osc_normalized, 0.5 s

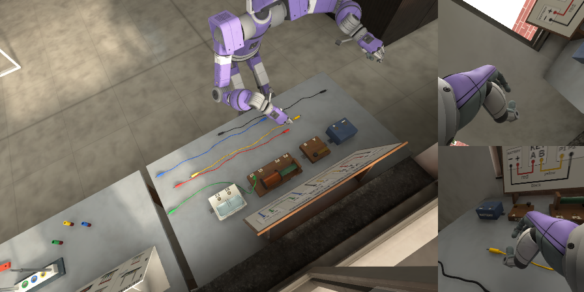R 515 -69 61, -3 67 -74, 100 4 0, 13, tips 18 27 106, 17 67 108, 6 44 74, -10 40 66. L 553 370 245, 50 40 -77, -87 16 -47, 14, tips 17 -27 107, 18 -67 108, 6 -44 74, -10 -40 66. Base. Camera 1036 -616 1158, -45 12 -88, 46 88 -12

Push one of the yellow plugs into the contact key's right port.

[0.005, 0.185, -0.156, -0.172, 0.009, -0.031, 0.72, 0.000, 0.000, 0.000, 0.000, 0.000, 0.000, 0.000, 0.000, 0.000, 0.000, 0.000, 0.000, 0.000, 0.000, 0.000, 0.000, 0.000, 0.000, 0.72, 0.000, 0.000, 0.000, 0.000, 0.000, 0.000, 0.000, 0.000, 0.000, 0.000, 0.000, 0.000, 0.000, 0.000, 0.000]
